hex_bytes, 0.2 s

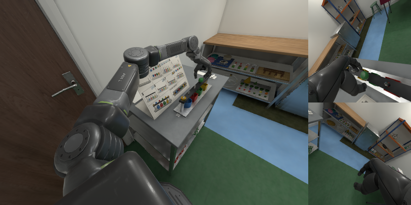R 568 197 -90, 0 100 0, 77 0 64, 12, tips 14 28 125, 15 66 126, 6 43 74, -10 41 66, -22 39 60. L 270 364 586, 1 100 6, -100 1 -6, 43, tips 14 -18 124, 23 -75 125, 6 -76 125, -10 -40 66, -22 -39 59. Base. Head 50 41. Camera 520, -6 70 71, 100 8 0

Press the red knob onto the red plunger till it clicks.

7F9800802800800800E1080080080080080080080080080080080080080080080072F9666997FA8456A48DA800800800800800800800800800800800800800800800800800800800800
